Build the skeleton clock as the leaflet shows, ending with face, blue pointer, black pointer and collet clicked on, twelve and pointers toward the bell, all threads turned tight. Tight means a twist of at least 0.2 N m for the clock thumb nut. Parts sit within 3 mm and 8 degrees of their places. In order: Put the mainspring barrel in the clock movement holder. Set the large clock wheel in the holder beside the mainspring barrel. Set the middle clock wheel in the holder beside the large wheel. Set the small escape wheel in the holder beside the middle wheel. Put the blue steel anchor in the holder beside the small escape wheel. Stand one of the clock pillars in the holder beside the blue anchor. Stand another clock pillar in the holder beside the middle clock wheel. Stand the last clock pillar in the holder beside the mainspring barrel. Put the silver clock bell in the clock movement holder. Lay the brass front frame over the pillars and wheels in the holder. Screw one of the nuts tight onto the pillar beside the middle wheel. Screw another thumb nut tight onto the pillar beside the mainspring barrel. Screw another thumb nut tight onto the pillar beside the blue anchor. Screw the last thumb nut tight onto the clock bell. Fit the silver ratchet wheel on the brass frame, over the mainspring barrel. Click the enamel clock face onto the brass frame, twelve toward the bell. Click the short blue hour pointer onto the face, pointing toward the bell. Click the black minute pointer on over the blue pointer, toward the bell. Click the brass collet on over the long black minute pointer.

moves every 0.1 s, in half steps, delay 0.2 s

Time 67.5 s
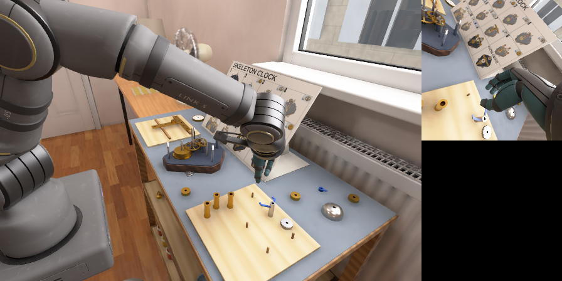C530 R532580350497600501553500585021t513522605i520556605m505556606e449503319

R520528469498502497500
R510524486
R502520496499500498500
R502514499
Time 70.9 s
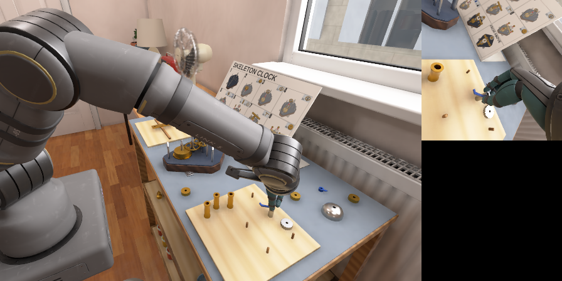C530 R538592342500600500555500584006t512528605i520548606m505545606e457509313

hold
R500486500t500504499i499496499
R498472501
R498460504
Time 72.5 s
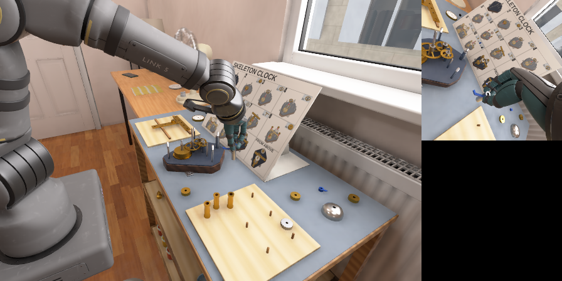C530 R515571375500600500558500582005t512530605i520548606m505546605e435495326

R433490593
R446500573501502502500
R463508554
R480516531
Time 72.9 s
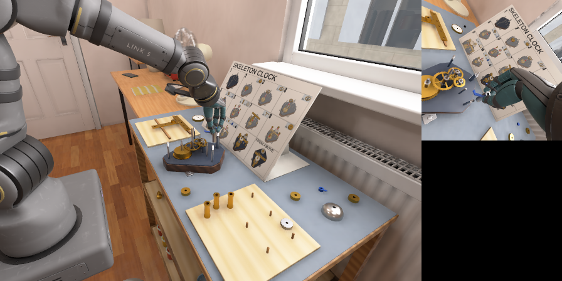C530 R502568392500600500559500581004t512530605i520548606m505546605e428493330

R491518515
R496518505500500500500
R500514500
hold
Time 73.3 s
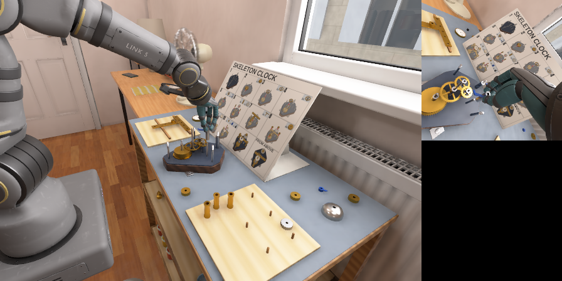C530 R499571397499600500559500581004t512530605i520548606m505546605e428493332

R502504499
hold
hold
R502500499
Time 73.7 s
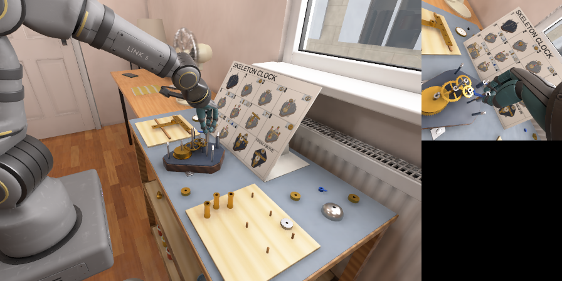C530 R498572397500600500559500581004t512530605i520548606m505546605e428493332

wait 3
Rt502504499
hold
hold
R500502500500506500500
R499502503500510500500
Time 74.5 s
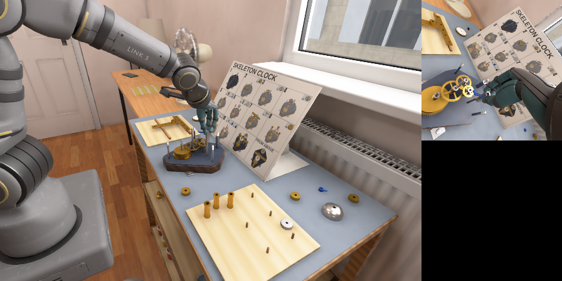C530 R499573397500600500559500581005t513530605i520548606m505546605e428493332

R499504503500510500500
R501506502
R502508499
hold
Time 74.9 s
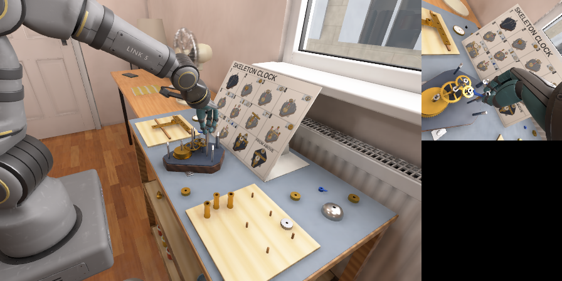C530 R498573397500600500562500578005t513530605i520548606m505546605e428493332

R500506500
R500506500
hold
R500504500
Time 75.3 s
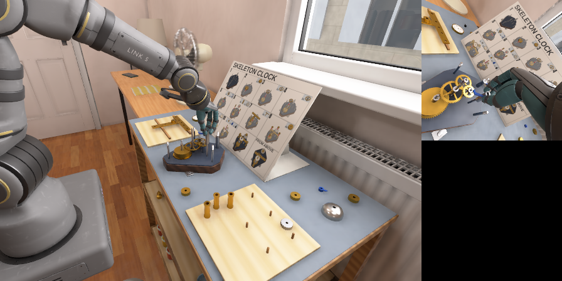C530 R498574397500600500563500577005t513530605i520548606m505546605e429493332

hold
hold
hold
R502500499
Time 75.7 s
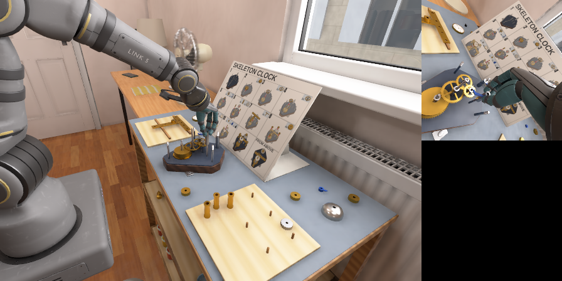C530 R498575397500600500563500578005t513530605i520548606m505546605e429493332

R502502499
hold
hold
hold
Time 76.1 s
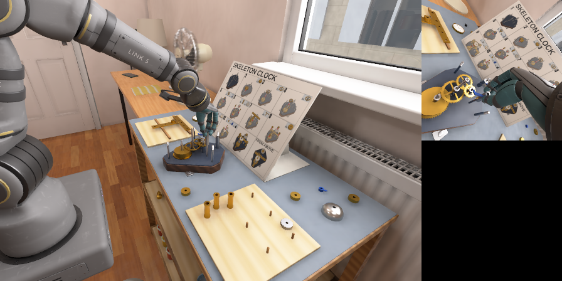C530 R498575397500600500563500578005t513530605i520548606m505546605e429493332

R502502499
R502506499
R501510497
R501516497
R502522496
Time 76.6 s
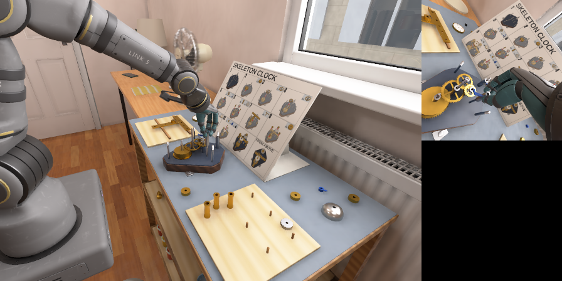C530 R498576397500600500563500578005t513530605i520548606m505546605e429493332

R502528496t500504499
R501534497
R501536497
R502532499
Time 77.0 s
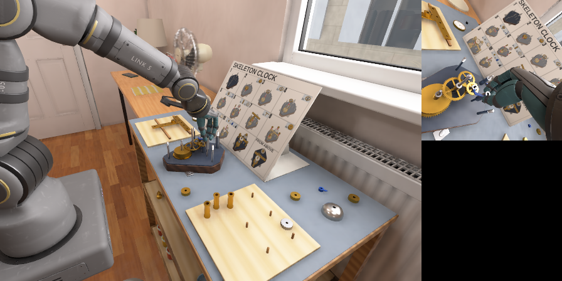C530 R499580397500600500563500578005t513530605i520548606m505546605e431494332

R502522499
R502514499
hold
hold
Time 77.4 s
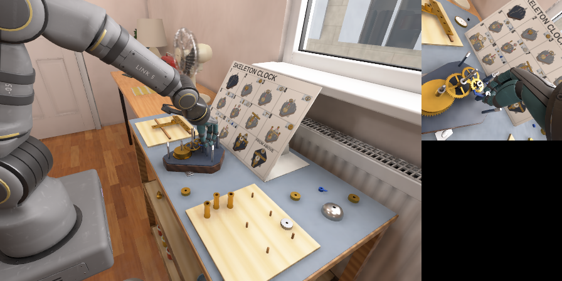C530 R499585397500600500563500578005t512530605i520548606m505546605e434495333

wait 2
R499500498500498500500
R500502500500496500500
hold
R502502499
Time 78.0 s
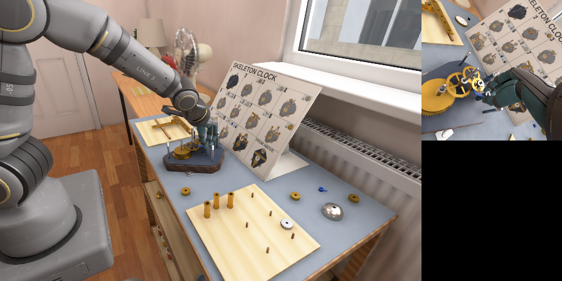C530 R499585397500600500563500578005t512530605i520548606m505546605e435495333

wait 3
Rt500502499i500498499
Rt500499500i500499500m500499500
Ri500501500m500501500
Rt500498500i499502500m500502500
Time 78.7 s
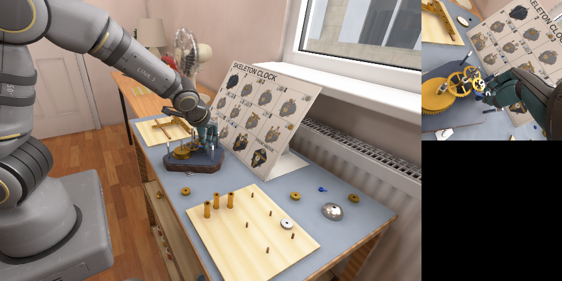C530 R499586397500600500562500579005t512530605i520548606m505546605e435495333

Rt500498500i499503500m500503500
Rt500497500i500503500m500504500
Rt500493500i500509499m500508500
Rt501495500i500506499
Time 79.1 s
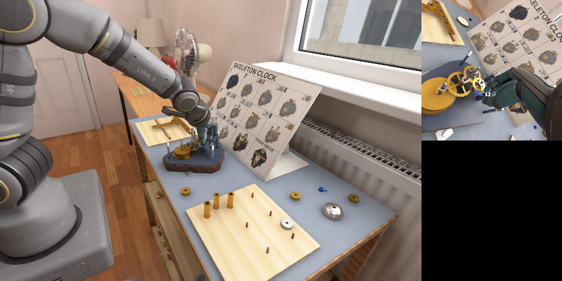C530 R499586397500600500562500579009t512528605i520550606m505548605e435495333

hold
hold
hold
Ri500499500
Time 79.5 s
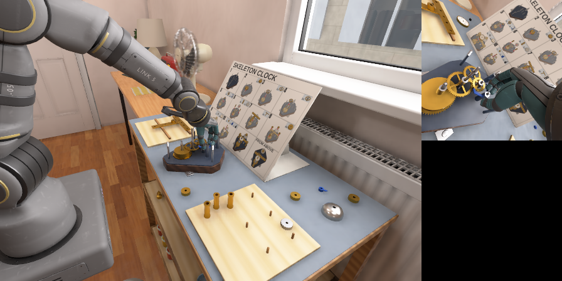C530 R499586397500600500562500579021t513522605i520557605m505556605e435495333

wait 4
R502490499
R502474499
R506456487500498500500
R513444464500494500500
R523446431500490500500
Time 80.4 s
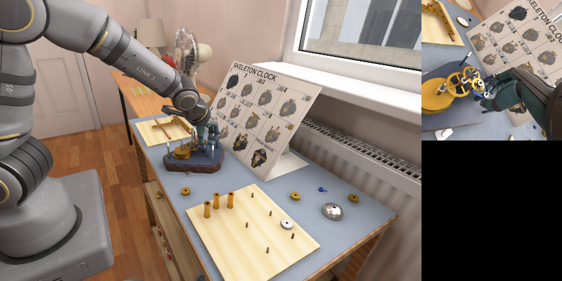C530 R499584397500600500562500579021t513522605i520556605m505556605e434495332

R535460401500486500500
R542476382500482500500
R548492372500480500500
R548502369500480500500
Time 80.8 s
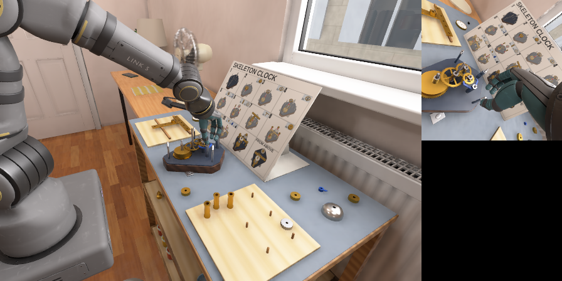C530 R502576388500600500558500581021t513522605i520556605m505556605e429493330

R547514367500480500500
R544522374500482500500
R538532387500484500500
R531538410500486500500
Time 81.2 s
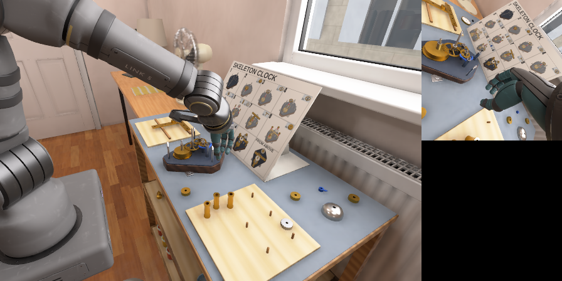C530 R509576367500600500549500587021t513522605i520556605m505556605e432494325

R523542439
R514540466498494501500
R507534484
R501524494
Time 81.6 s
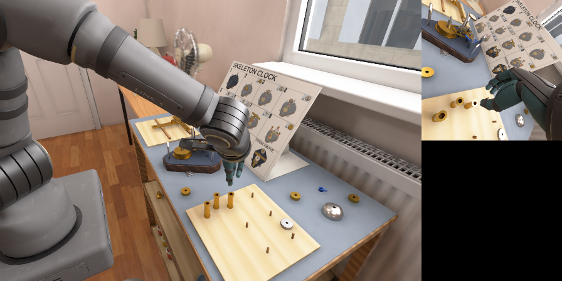C530 R515581351500600500541500591021t513522605i520556605m505556605e439497319

R501516497e507506489
R500510500
hold
hold
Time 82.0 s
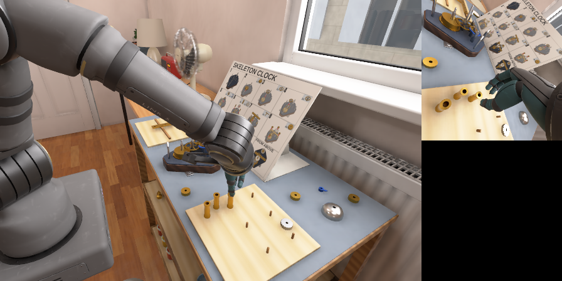C530 R516586349500600500540500592021t513522605i520556605m505556605e442498317

hold
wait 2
R496510505t500498500i500502500m500502500
R491522508i500503500m500503500
R491530508
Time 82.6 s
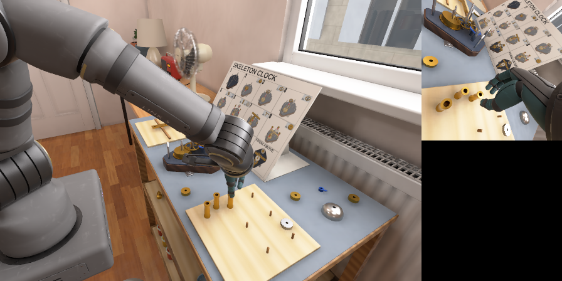C530 R515587349500600500540500592021t513522605i520556605m505556605e442499316

R494532506
R498528501
R500524500
R502516499
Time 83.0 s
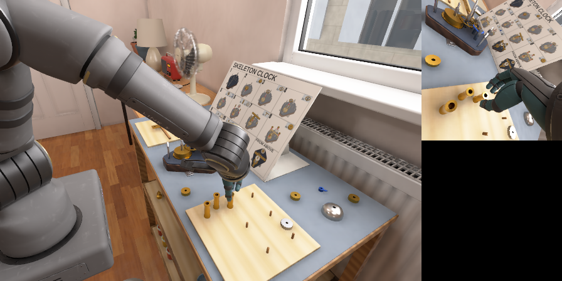C530 R514591350500600500540500592026t513520605i520559605m505559605e443499316

R500510500
R500506500
hold
hold
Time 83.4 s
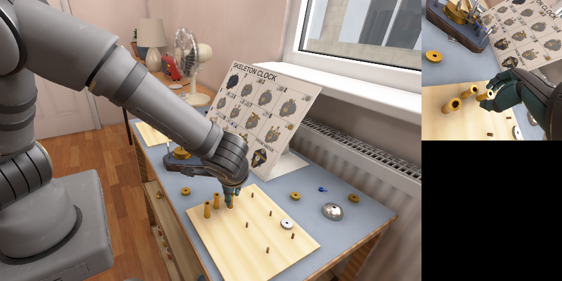C530 R514594350500600500540500592026t513520605i520559605m505559605e445500315

hold
Rt500505500i500497500m500497500
Rt500507500i500495500m500495500
Ri500495500m500495500
Rt500506500i500495500m500495500
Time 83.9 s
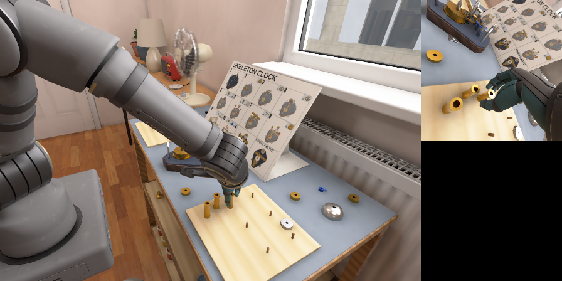C530 R514595350500600500540500592023t513522605i520557605m505558605e445500315

Rt500506500i500495500m500495500
Rt500506500i500495500m500495500
Rt500501499i500495500m500495500
Ri500499500m500494500
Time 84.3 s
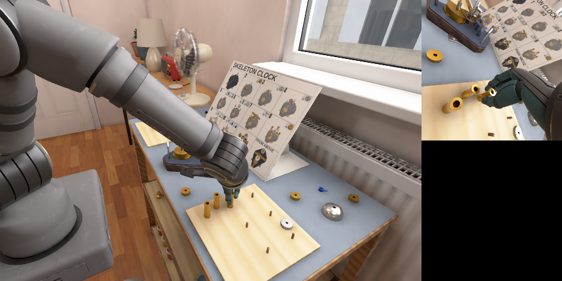C530 R514595350500600500540500592011t513528605i520552606m505551606e445500315

Rt500506498i499498499m500499499
Rt501508499
Rt500507499
hold
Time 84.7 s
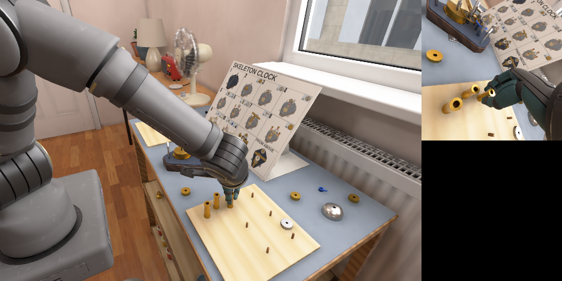C530 R514595350500600500540500592009t513528605i520550606m505548606e445500315

hold
R501486502
R501472502
R500458504
